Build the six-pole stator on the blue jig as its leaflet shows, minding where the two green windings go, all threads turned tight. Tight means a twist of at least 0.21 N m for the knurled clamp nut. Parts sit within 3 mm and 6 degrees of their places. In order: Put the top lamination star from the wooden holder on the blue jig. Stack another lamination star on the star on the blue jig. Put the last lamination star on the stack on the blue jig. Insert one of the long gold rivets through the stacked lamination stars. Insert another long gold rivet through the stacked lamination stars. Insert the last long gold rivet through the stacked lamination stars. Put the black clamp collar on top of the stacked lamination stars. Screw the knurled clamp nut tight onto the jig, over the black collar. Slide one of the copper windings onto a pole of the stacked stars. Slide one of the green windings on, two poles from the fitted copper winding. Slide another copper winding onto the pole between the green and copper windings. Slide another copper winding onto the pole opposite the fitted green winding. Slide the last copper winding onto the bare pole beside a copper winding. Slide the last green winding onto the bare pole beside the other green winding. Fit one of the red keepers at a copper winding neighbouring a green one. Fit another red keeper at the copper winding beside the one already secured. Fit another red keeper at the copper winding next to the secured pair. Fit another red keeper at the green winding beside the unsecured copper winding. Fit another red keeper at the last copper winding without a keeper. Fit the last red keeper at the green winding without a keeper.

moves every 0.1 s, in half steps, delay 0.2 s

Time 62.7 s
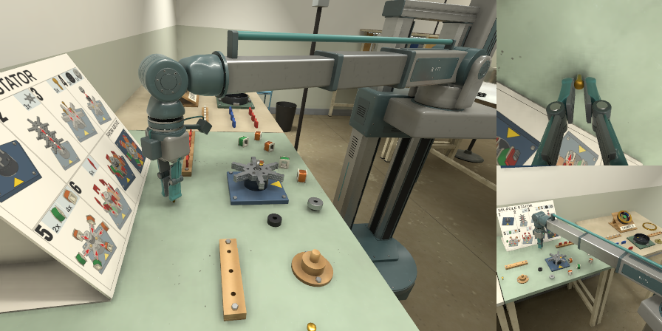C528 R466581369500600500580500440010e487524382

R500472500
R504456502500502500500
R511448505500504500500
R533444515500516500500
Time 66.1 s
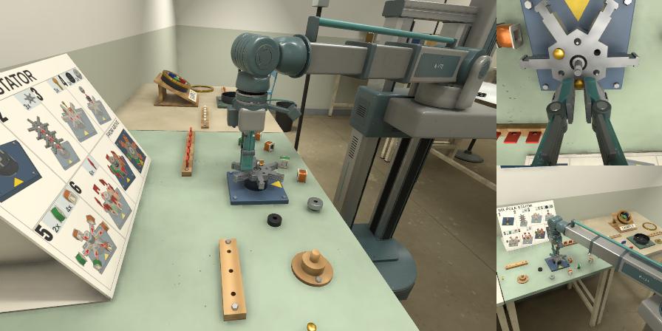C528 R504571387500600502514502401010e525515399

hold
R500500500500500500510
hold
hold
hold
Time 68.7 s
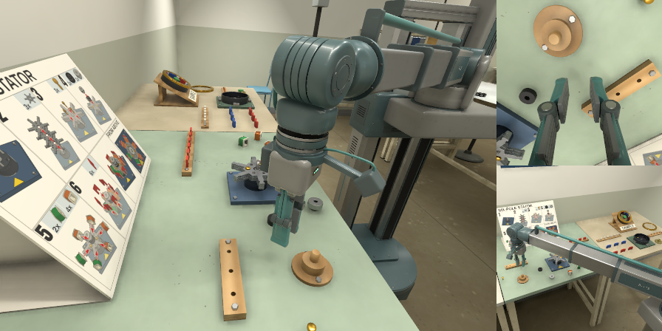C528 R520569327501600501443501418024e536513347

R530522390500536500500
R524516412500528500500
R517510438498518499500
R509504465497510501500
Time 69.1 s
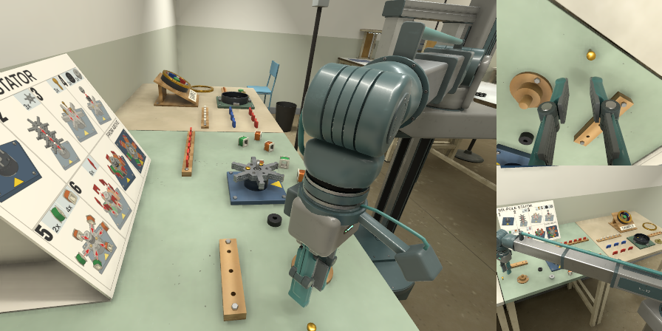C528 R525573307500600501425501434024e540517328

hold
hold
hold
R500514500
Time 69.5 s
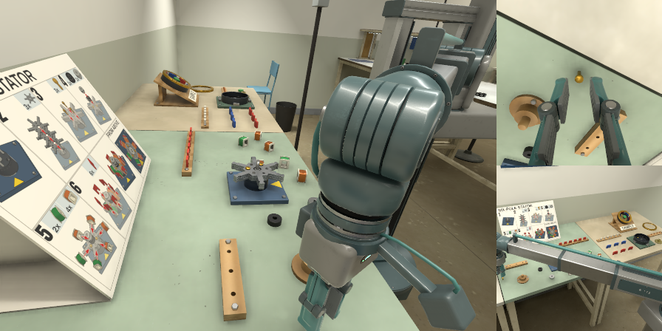C528 R527574301500600500421500439024e542518321

R500528500
R500538500
R500538500
R501526503
R500514500
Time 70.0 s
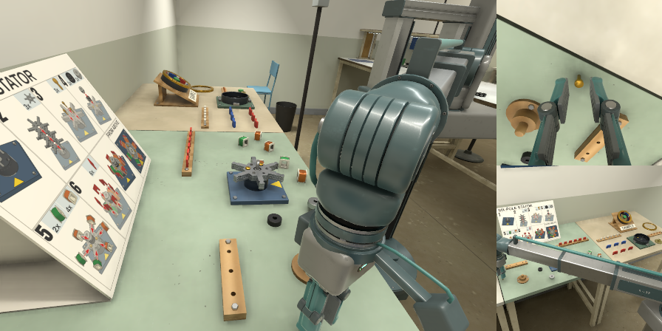C528 R527578301500600500421500439024e542521321

R500504500
R500500500500500500476
hold
hold
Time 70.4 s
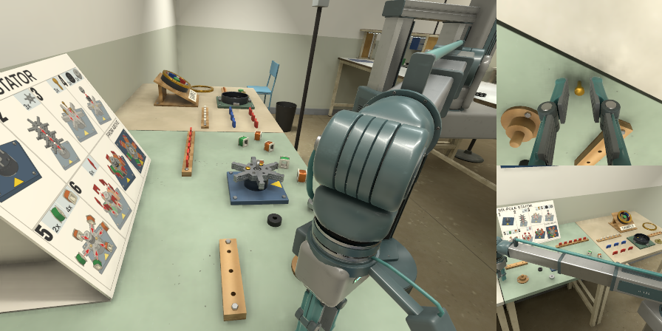C528 R527581301500600500421500439024e542524321

hold
hold
hold
hold
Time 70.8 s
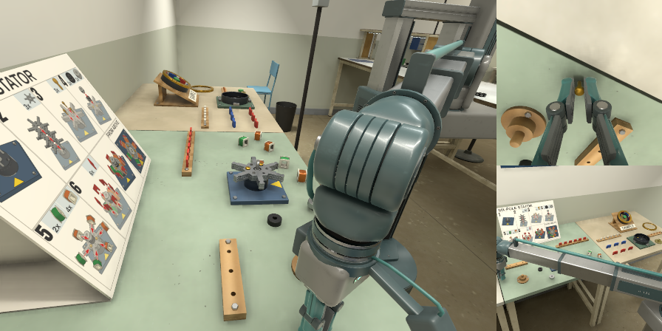C528 R527581301500600500421500439011e542524321

hold
R500486500
R499470502
R499450506
R496438518
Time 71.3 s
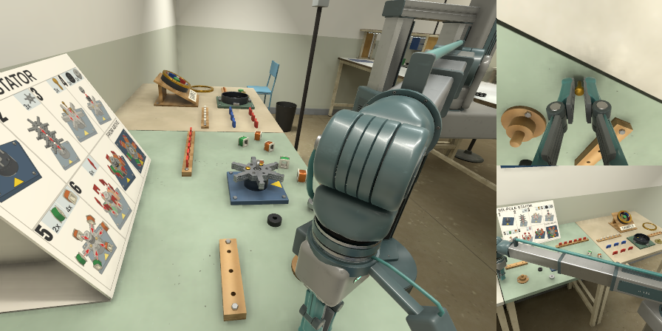C528 R527581301500600500421500439010e542524321

R492436547
R486438579
R485448607
R483458622
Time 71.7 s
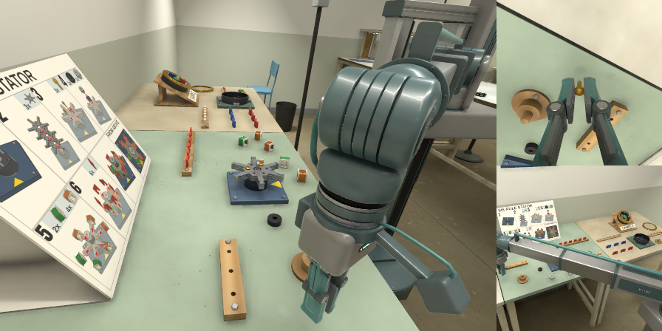C528 R526573303500600500421500439010e542515324

R481468630
R479476633
R479484635
R480488636
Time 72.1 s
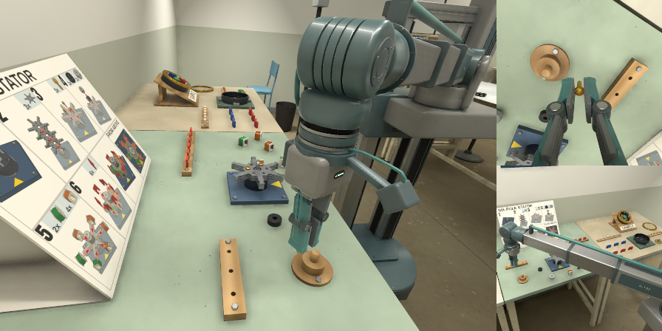C528 R523563323500600499421499439010e540508342

R480494636
R480498636
R479504635
R479510633
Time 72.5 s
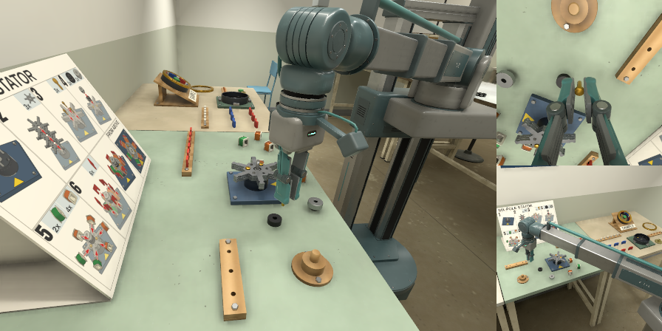C528 R520561347500600499421500439010e538506364

R480516627
R483520615
R486522590
R491520564
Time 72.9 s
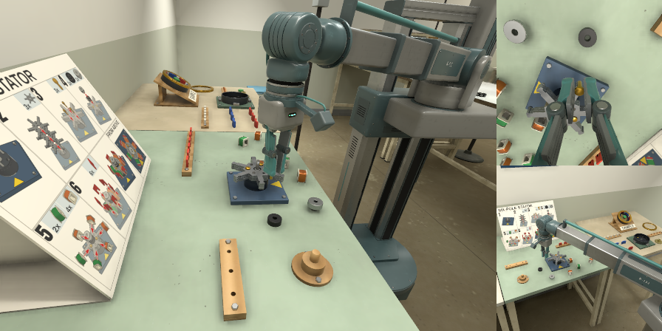C528 R517562370500600499421500439010e537507385

R495514535
hold
hold
hold
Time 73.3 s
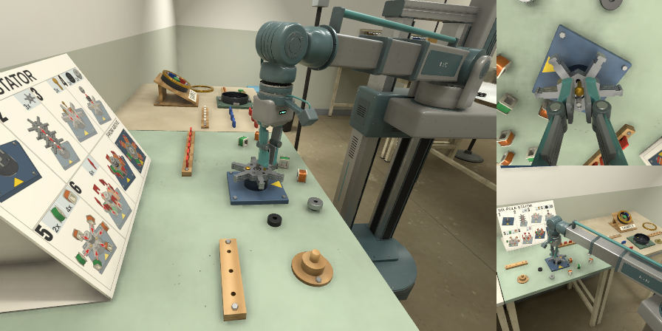C528 R515566382500600499421500439010e536510397

hold
R500502500501500498500
R500504500502500496500
R498508499
R498510499
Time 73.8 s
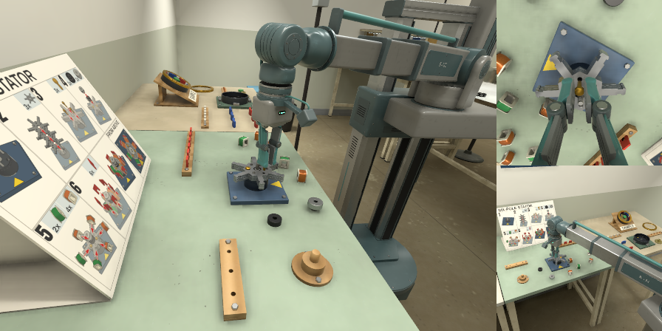C528 R515566383500600500421500439010e536511397

R500512500
R500512500
R500512500
R500512500
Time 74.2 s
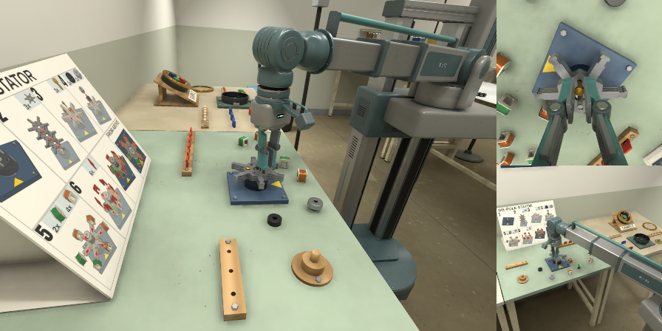C528 R515568383502600500421502439010e535512396

R500512500
R500512500
R500512500
R500512500
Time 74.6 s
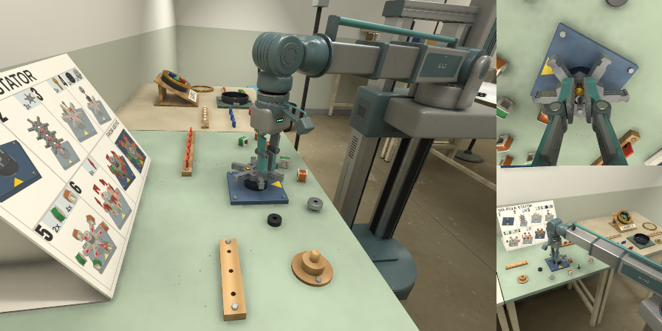C528 R515570383501600500421501439010e535514397

hold
R500506500
hold
hold
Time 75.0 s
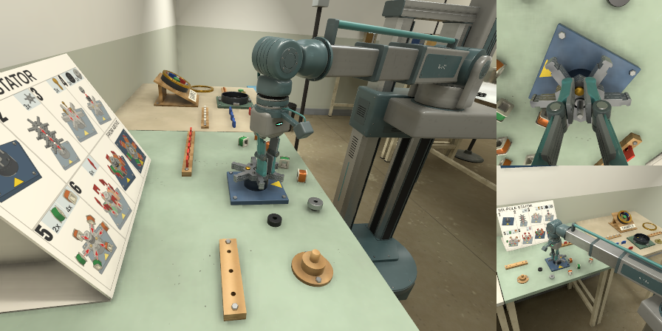C528 R515572383502600500421501439010e535515396

hold
R500500500500500500510
hold
hold
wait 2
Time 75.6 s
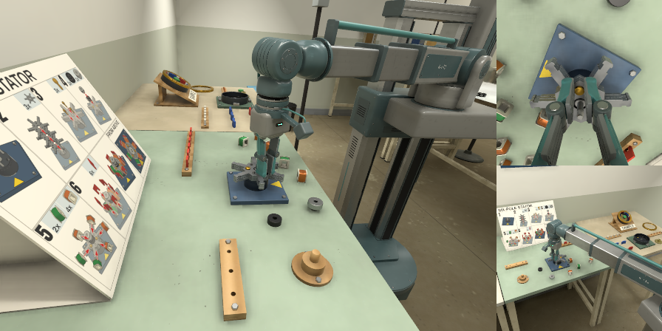C528 R515572383501600500421501439015e535516397

hold
R500488500
R502474496
R505464480
R507464459500500500523
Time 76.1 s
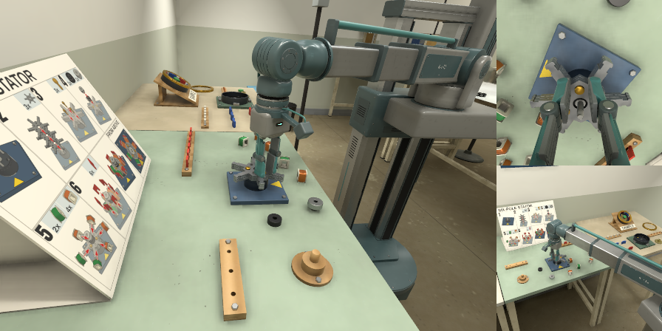C528 R515572383501600500421501439020e535515397

R512482429
R519504405499500502500
R522530398
R520544408
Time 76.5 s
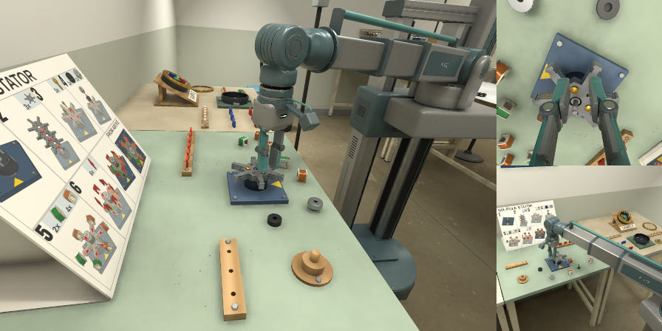C528 R516566377501600500421501439025e536511391

R513546431
R509538456
R504526477
R502512490
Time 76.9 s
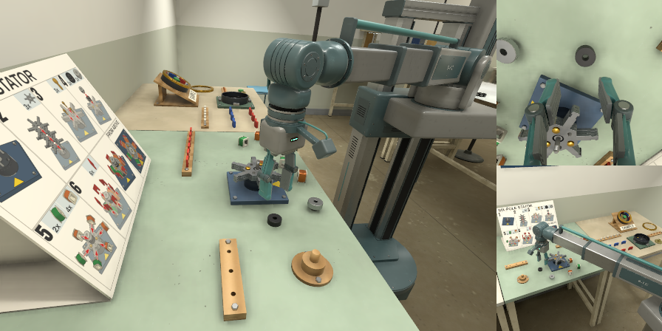C528 R519572361501600500421501439043e538516377

hold
hold
hold
R500510500
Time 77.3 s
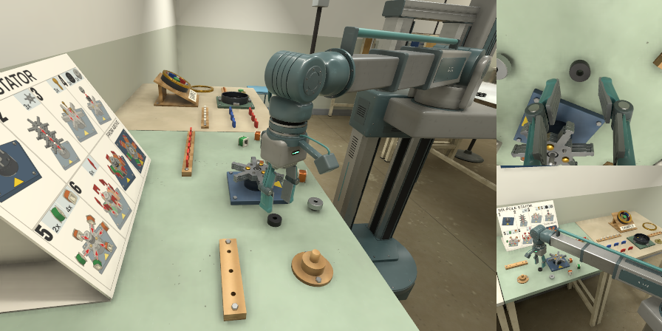C528 R520575358501600500421501439043e538519374

R501520498
R501534498
R501540498499500502500
R501538498
R500530500
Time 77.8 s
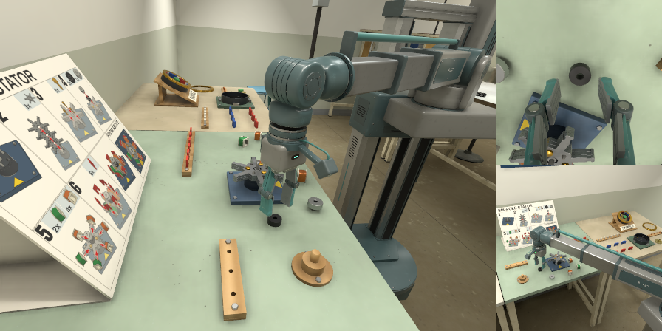C528 R520578358501600500421501439043e538521374

R500520500
hold
R500504500
R500500500500500500460
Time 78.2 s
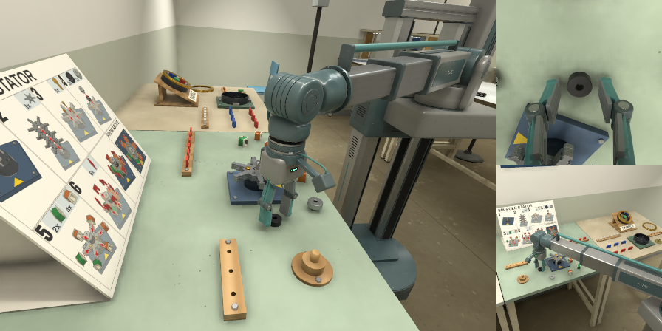C528 R520584358500600500421500439043e539526374

R500500500500500500460
R500500500500500500460
hold
R500500500500500500466
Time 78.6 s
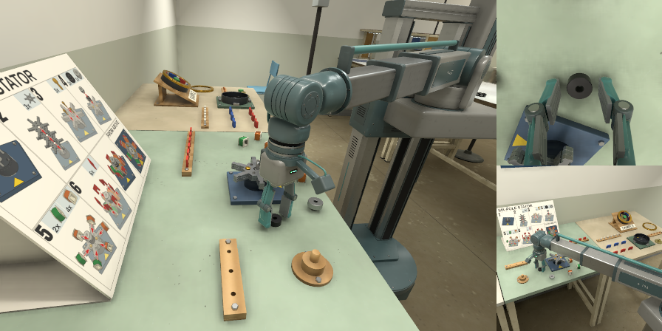C528 R520584358500600500421500439042e539526374

hold
hold
hold
hold
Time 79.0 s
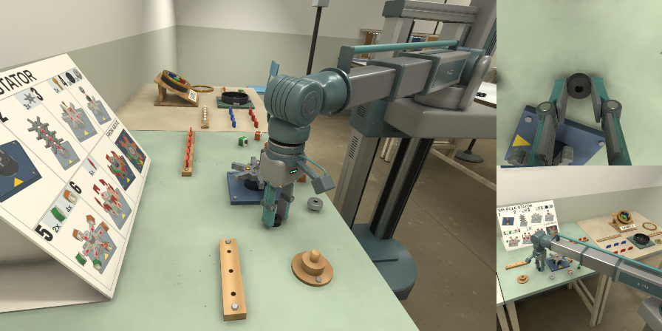C528 R520584358500600500421500439026e539526374

hold
R500486500
R498468504
R495442515
R491420531
R486406551
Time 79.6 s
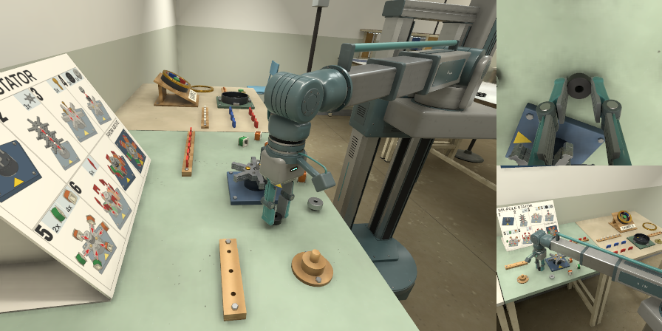C528 R520582358500600500421500439026e539525374

R480404570
R473414589
R470432601
R469466602
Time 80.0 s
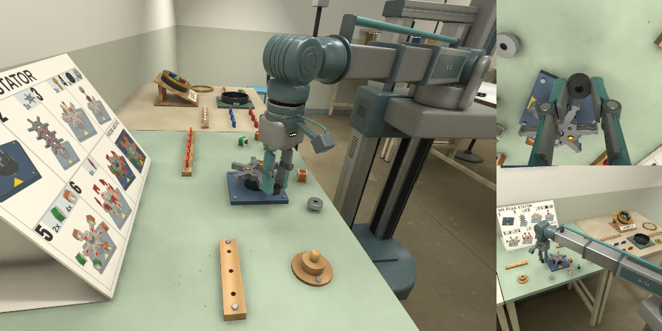C528 R518569364500600499421499439026e537512381

R471498594
R480522570
R487530544
R495522522
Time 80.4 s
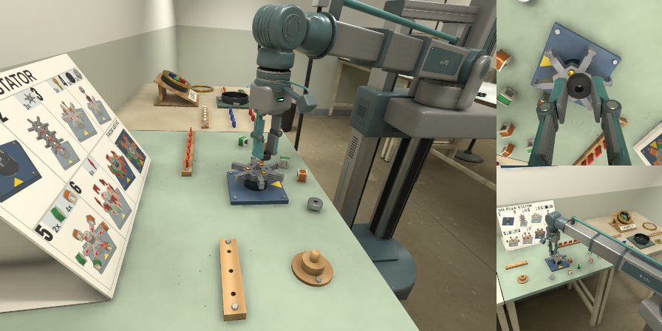C528 R513560382500600499421499439026e533505396

R496512509
hold
hold
hold
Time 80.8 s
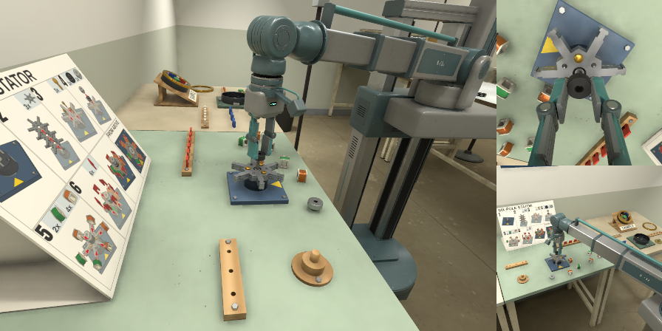C528 R511563388500600500421500439026e532508401

hold
R500504500
R500508500502500501500
R500512500
R501512498
R501514498
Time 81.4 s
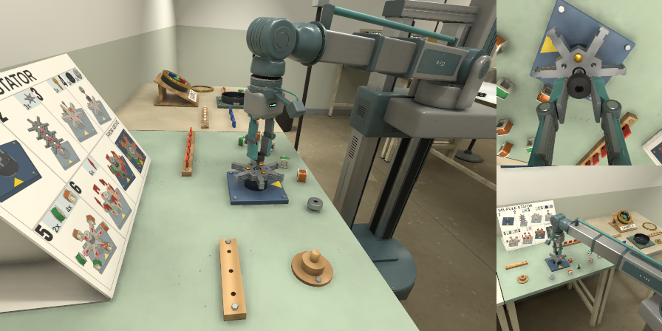C528 R511564388500600500421500439026e532509401

R500514500
R500514500
R502514501
R502514501
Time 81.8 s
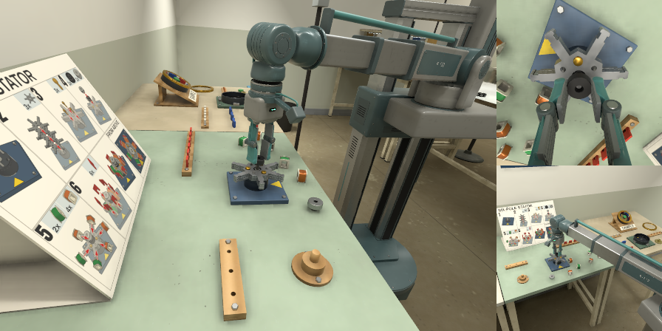C528 R511567388499600501421500439026e532511401

R500514500
R500512500
R500512500
R500508500
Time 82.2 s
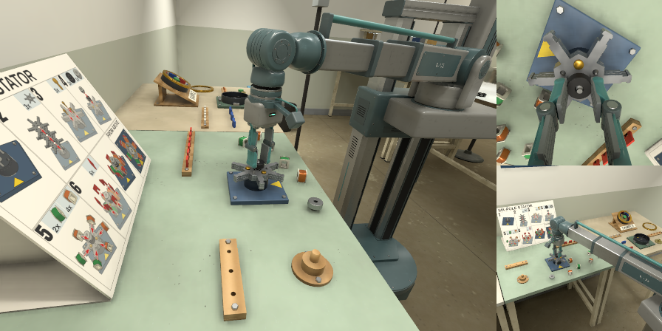C528 R511569388500600501421500439026e532513401

hold
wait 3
R500502500500500500512
hold
hold
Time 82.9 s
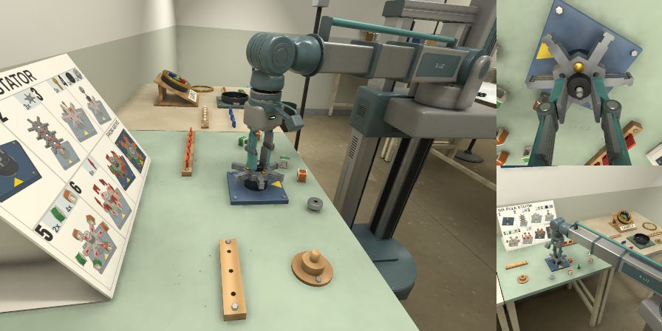C528 R511570388499600500421500439026e532514401

hold
hold
hold
hold
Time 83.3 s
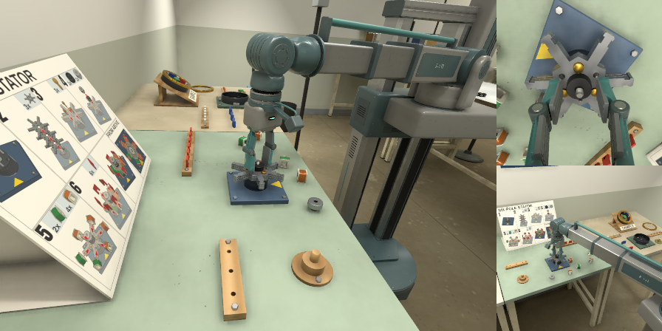C528 R511571388500600500421500439038e533515401

hold
R500486500
R500470500
R506458496500496500500
R515456491500488500506
R534466482500468500500
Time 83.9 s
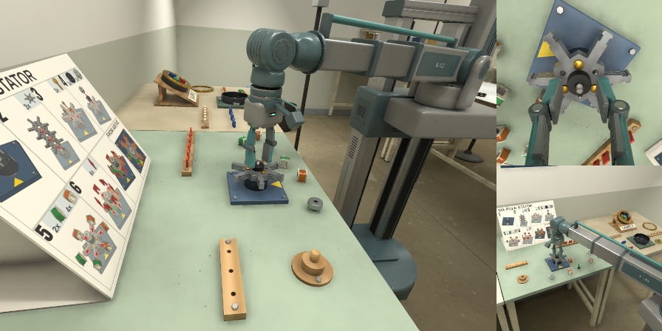C528 R511568388499600500421500439038e533513401

R552482473500446500500
R565496468500424500500
R569508463500408500500
R568518465500398500500
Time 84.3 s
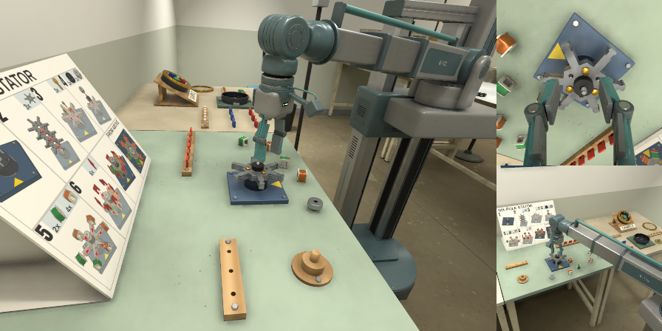C528 R517562385499600500436500423044e537508399

R567524464501394498500
R566528466501394498500
R566530466501396498500
R563536467498400499500
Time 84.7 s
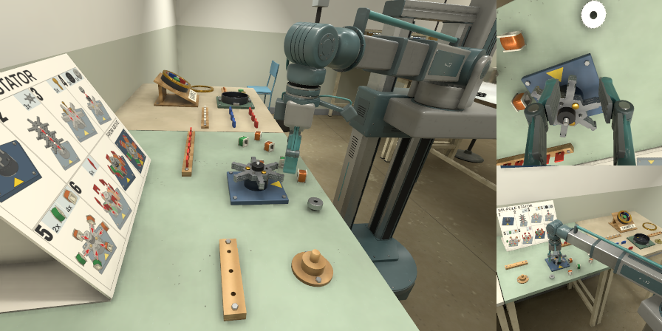C528 R529565379499600500490500400044e548510394

R560540470498406499500
R548538476500426500500
R538532480500448500500
R521522488500472500500
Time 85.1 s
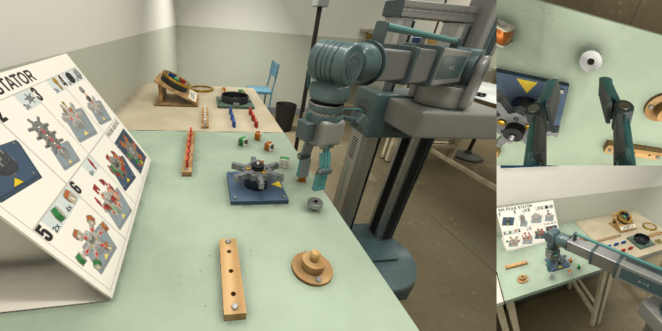C528 R539572373500600500546500411044e557515390

hold
hold
hold
hold
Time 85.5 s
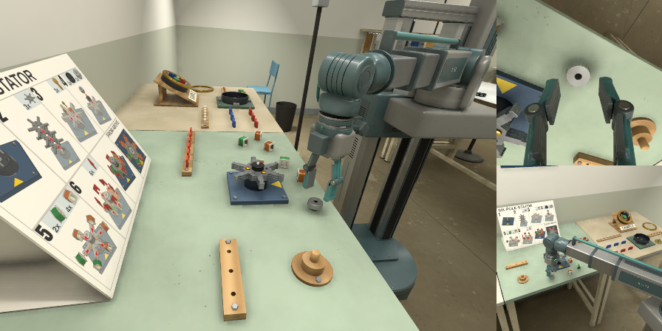C528 R543575371500600500561500421044e562519388

R499510502
R501520503
R501530503
R499534502
R499534502
